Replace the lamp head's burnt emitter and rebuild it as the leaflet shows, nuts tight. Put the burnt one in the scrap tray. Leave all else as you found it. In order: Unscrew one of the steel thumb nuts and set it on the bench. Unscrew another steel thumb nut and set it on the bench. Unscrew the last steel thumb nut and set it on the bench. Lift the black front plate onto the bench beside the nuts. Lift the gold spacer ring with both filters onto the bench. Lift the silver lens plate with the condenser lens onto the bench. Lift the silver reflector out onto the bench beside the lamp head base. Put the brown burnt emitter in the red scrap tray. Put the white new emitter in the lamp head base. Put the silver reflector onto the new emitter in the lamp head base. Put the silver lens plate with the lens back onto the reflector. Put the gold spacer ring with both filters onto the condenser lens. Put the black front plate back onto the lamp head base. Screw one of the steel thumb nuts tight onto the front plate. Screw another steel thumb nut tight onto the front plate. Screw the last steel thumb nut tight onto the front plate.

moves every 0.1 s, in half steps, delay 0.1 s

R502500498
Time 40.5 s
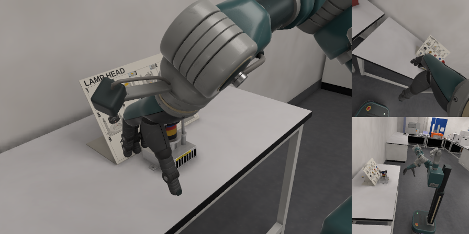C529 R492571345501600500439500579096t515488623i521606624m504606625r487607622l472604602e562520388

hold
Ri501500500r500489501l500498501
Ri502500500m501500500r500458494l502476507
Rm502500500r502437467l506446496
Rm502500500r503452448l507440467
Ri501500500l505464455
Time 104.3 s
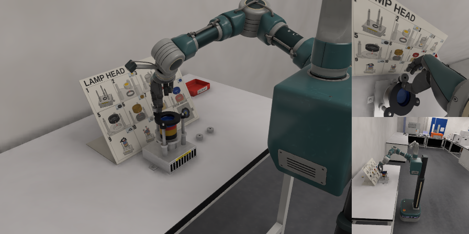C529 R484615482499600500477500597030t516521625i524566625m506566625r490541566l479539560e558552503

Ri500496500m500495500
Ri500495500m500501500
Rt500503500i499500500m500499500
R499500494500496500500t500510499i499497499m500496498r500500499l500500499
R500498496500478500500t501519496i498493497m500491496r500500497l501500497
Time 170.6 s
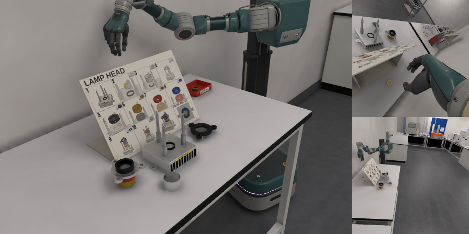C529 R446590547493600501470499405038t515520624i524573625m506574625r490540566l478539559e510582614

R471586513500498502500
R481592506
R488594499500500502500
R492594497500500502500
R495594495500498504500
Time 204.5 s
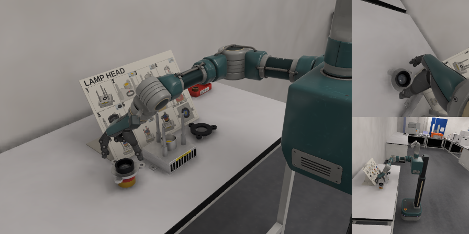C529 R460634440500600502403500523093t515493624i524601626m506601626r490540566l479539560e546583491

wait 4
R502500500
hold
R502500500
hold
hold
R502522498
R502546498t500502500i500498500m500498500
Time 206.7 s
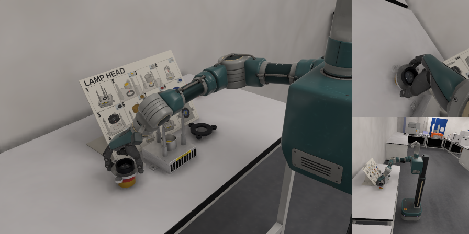C529 R460645441500600502403500523078t515499625i524591625m506592625r490540565l479539558e547590491

Rt501522501r500500497l501501497
Rt500522500i499488500m500487499r500500497l501500497
Rm500488499l500500498
Rr500500497l500500498
hold
Rt501523500r499501497l500501498
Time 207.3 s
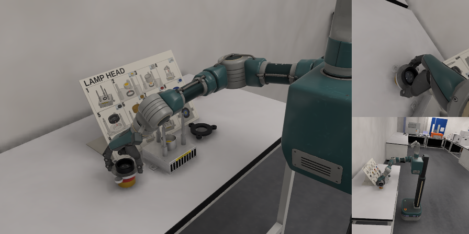C529 R460645441500600502403500523077t515499625i524590625m506591625r491540559l479539554e547590491

hold
R500496498
R500476498r500501499l500501499
R502450498
R508422503
R516406512r500501499l500501499
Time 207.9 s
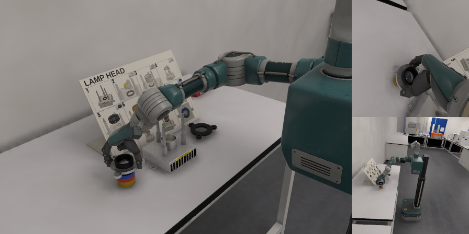C529 R460637441500600502403500523076t515499625i524590625m506591625r490542557l478541552e547586492

R525404523
R534414532
R547428543
R559440553e553470552
R568452564e568474560
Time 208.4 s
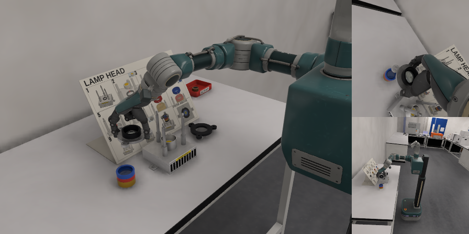C529 R470617450500600502403499523077t515499625i524590625m506591625r490542556l478542551e555577501

R573460568500498500500
R575464570
R573472568
R563488559
R550510546e562508533
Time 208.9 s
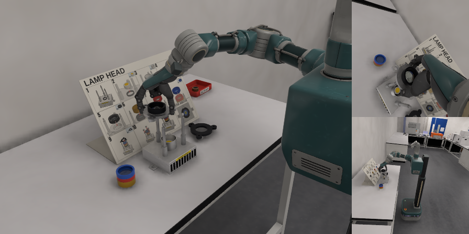C529 R488610468499600501403499522077t515499625i524590625m506591625r490542556l478542551e575575515

R531528526
R516534512
R504526502
hold
R500500498
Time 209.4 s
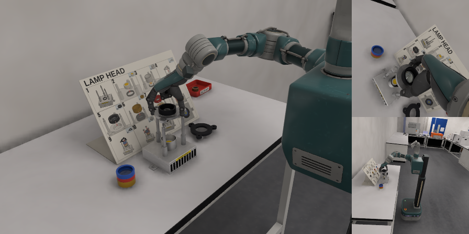C529 R492615472500600501402500522077t515499625i524590625m506591625r490542556l478542551e581578518

hold
Rt500522500r500501500
hold
hold
R500498496
hold
hold
R500498496
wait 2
R502502496
R502506496502502502500
R502510496
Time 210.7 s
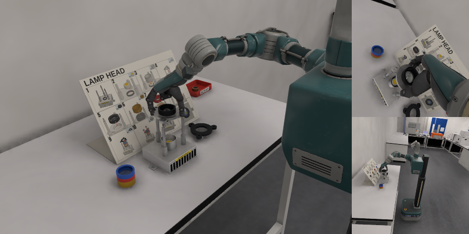C529 R492616472500600502403499523077t514499624i524590625m506591625r490543556l478542551e581578518

R502510496
R502510496
R500510498
R500510498
R500510498
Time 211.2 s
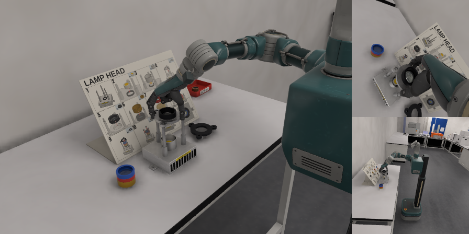C529 R492619472499600502403499523077t514499624i524590625m506591625r490543556l478542551e581580518

R502510496
R500512496
R500508496
R500504498
hold
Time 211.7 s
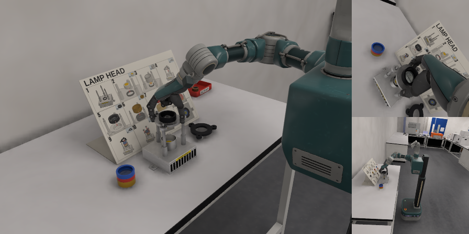C529 R492622472499600502403499523077t514499624i524590625m506591625r490543556l478542551e581581518

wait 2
R500514496
R500530496
R502540496
R500540498
R500542498e502516500
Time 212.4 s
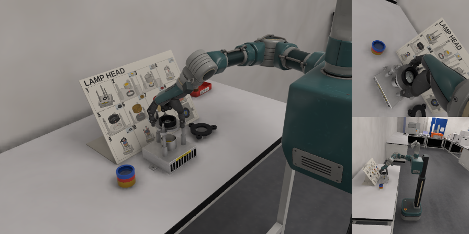C529 R492628472499600502403499523077t514499624i524590625m506591625r490543556l478542551e581585518

R500542498
R502536498
R502528498
R500516498
hold
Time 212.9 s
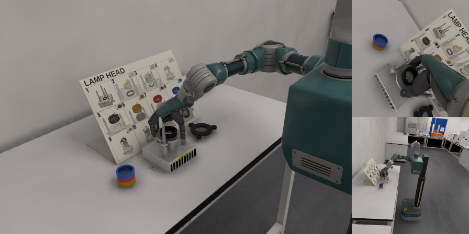C529 R492637472499600502403499523077t514499624i524590625m506591625r490543556l478542551e582589518

R500500496
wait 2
Rt501511501i499495500m500494500
R500498498t501500500i500500501m500499500
Rt500499500i500501500m500501500
Rt500499500i500501500m500502500
Rt500499500i500502500m500502500
R502494496t500498500i500503500m500503500
R502476496t500494500i500508500m500508500r500498503l500499503
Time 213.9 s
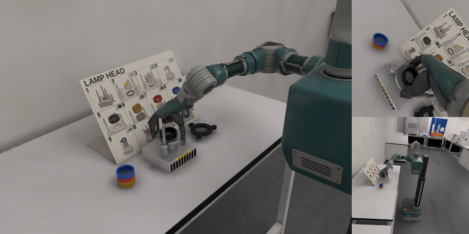C529 R492637472499600502403499523083t514496624i524593626m506593625r490543556l478542551e582589518

R500452498t501496500r500497504
R500432498t501499500r500498506l501498505
R500424496r500499505l500499503
R502420496r500500504l500500503e494452499
R499422494l500500502
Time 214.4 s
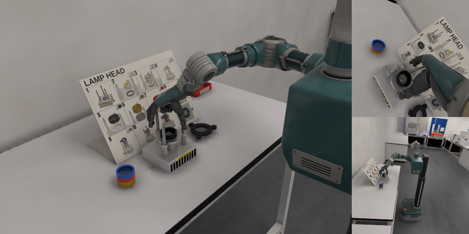C529 R492623472499600502403499523093t515492624i524600626m506601625r490540563l478540556e581581518

R491426489502498500500r500500502
R479438476504494500500l501499502
R461464460504490500500
R445494442506488499500t500504500i500498500m500497500
R431520430508484499500t500510500i500492500m500492500
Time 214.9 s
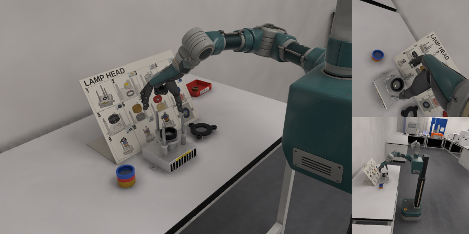C529 R487609466499600504402499518093t515493624i524600626m506601625r490540566l479539559e572574513

R427532424508482501500t500513500i500489500m500488500e421504447
R426542422508480501500t500503500i499500500m500499500
R429546426510478503500t500510501i500496500m500495500r500500499l500500499
R438556433510480503500t500503500r500500501l500500501
R447566444508482503500i500497500r500500501l500500501
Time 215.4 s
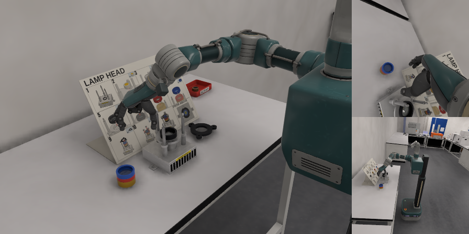C529 R468618449498599512400498501069t515507625i524591626m506591625r490540565l479539559e553577499

R461580456506484503500t500500499m500499500
R472586469506486503500t500509500i500496500m500495500r500500498l500500499e481542476
R486578482504488503500t500499500i500499500m500499500r499500500l501500500
R495558493i500499500
R500532496r500500501
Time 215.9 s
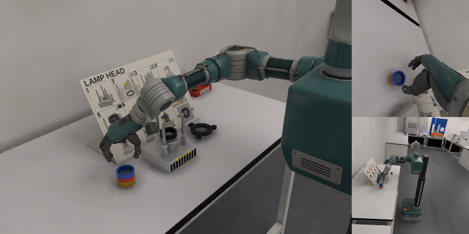C529 R460637440495598517401497489062t515510624i524588626m506586625r490540566l479539559e548587493

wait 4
R502500500
hold
hold
hold
R502516498
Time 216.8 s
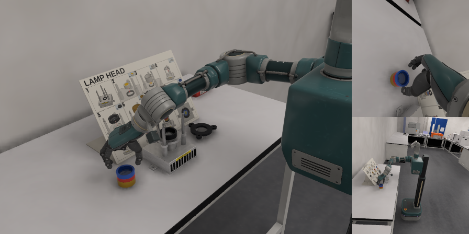C529 R460640440494598517401496489066t515506624i524588626m506587625r490540566l479539560e548588493

R502534498
R502548498
R502550500t500504500i500499500m500497500
R502548500t500506500i500497500m500495500
R502538500m500495500e499516494
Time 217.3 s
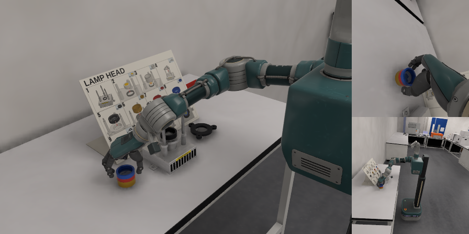C529 R460651441494598516401496489061t515510624i524587626m506584625r490540566l479539560e548594492

R500520498502498500500t500505500i500497500m500495500
R502508498t500504500i500497500m500495500
R502502498500500500500t500504500i500496500m500495500
Rt500499500i500496500m501500500
Ri500496500
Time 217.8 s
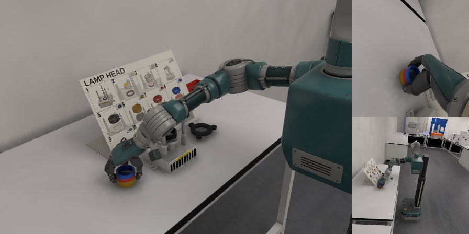C529 R460654441494598517401496488052t515513624i524581626m506580626r490540566l479539560e548595492

Ri500495500
Ri500495500m500499500
Rt500508499i500497499m499496499r500500499l500500499
Rt501516499i499495499m499493499r500500497l500500497
R500498498t502522497i499491499m500491498
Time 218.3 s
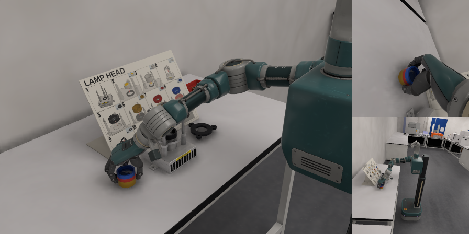C529 R460654441495598517401497488050t515514624i524578625m506578625r490540565l479539558e548595492

Ri499490499m500491498r500500497l501500497
R500498498t501521496i499488498m500489497r500500497
Rr500500497l501501498
Rr500500497l500500498
hold
Rm500490498r500501497l500500498
R502494498
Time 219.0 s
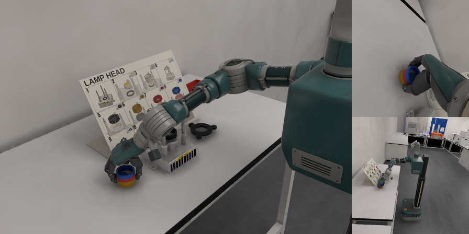C529 R460654441495598517401496488048t515515624i524578625m506578625r490540559l479539554e548595492

R502474498
R502446500500502500500r499501499l500501499
R507416505500506500500
R515398510500508500500e506446517
R527394521500510500500r500501499l500501499e515436526
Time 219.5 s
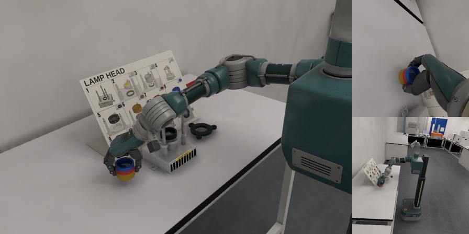C529 R461642441495598517400496491048t515515624i524578625m506578625r490541557l478541552e549587494

R536400534500512500500
R548412547500514500500
R559422555500514498500
R568432562500516498500
R570438566500516498500
